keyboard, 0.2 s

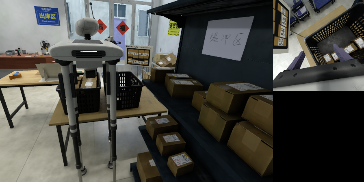R -208 301 1913, 50 86 9, -1 11 -99, 96. Base. Camera 901, 2 39 92, 100 -5 0

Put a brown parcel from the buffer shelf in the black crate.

> d5 r16 q6 l6
